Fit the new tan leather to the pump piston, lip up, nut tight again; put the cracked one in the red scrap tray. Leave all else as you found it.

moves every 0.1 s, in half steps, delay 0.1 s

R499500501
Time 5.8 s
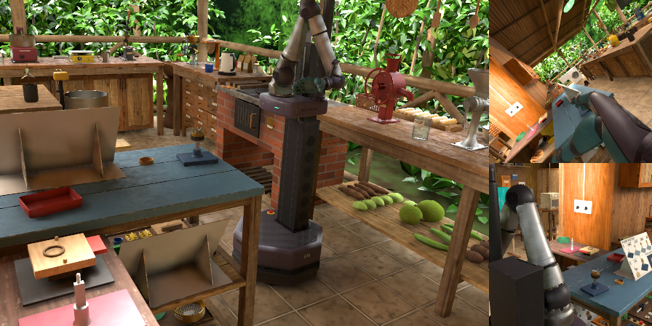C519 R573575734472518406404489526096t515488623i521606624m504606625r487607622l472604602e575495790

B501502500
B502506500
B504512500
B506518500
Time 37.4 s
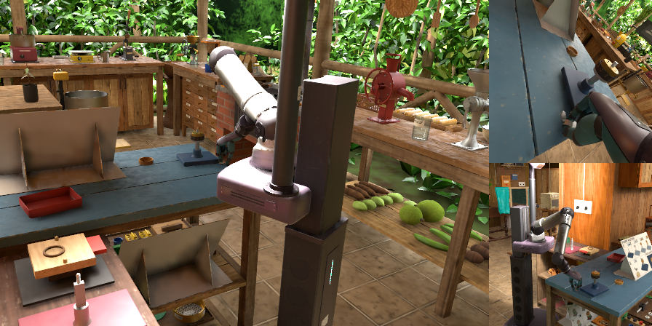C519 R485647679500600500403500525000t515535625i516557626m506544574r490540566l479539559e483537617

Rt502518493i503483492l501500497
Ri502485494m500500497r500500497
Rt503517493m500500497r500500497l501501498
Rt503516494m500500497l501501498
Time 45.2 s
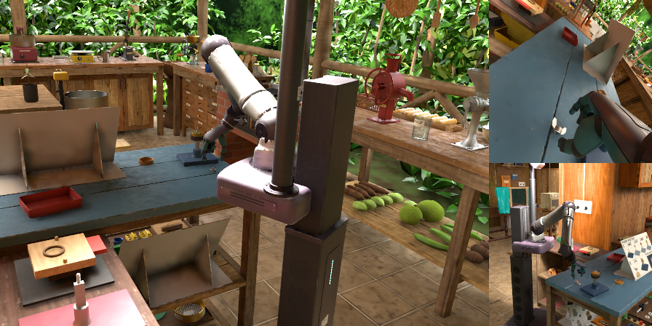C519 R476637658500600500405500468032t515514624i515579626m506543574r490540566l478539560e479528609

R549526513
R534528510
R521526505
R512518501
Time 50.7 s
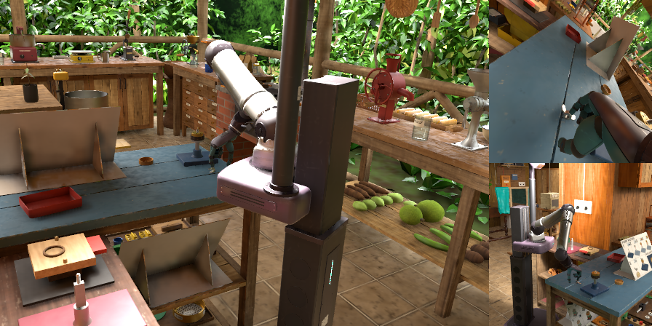C519 R482642659499600500405499468032t515514624i515579625m506543574r490540566l478539560e481532613

R513504500
R514504502
R516504501
R517504503i501499501
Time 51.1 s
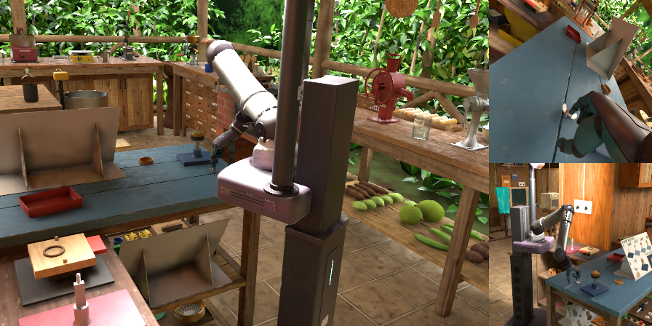C519 R484642660499600500405499468032t515514624i515580625m506543574r490540566l478539560e482532613

R519504502
R519506502
R518506500i500496500
R518508500i500495500
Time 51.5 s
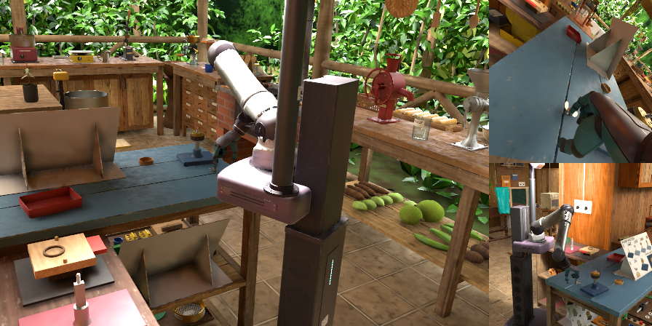C519 R486642660498600500405499468033t515514624i515582626m506543574r490540566l478539560e483532614

R513510500i500497500
R509504500
Ri500501499
Ri500502499
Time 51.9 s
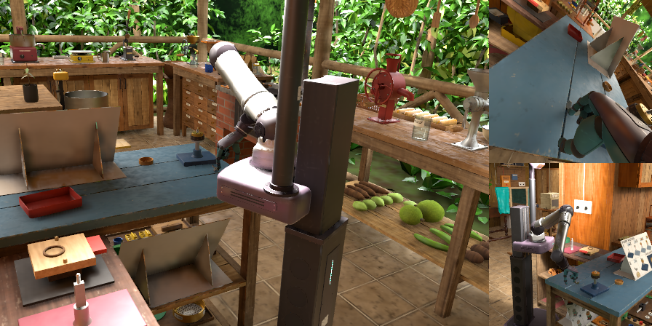C519 R488643661499600500405499468031t514514624i515577626m506543574r490540566l478539560e484533615

Ri500502500
hold
Ri500501500
hold
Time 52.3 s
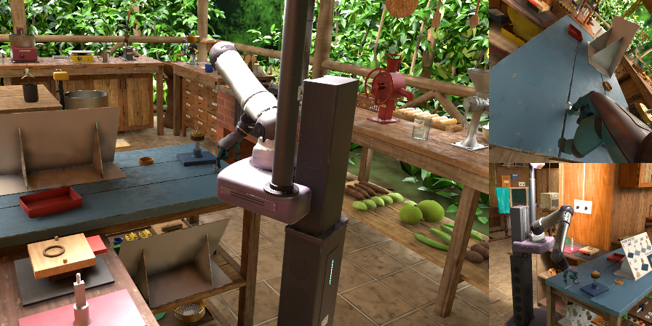C519 R489643661500600500405500468032t515514624i515579626m506543574r490540566l478539560e484533615

hold
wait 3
R502480499
R502458499t501495500i500506500
R498438501503500501500e496466475
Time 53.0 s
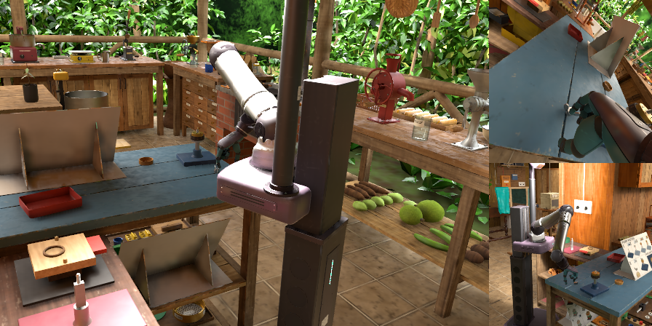C519 R489642661500600500405500468032t515514624i515579625m506543574r490540566l478539560e484531614

R489430505505500502500
R472426519513502503500t500498500
R455422534518502504500
R441420548523502506500
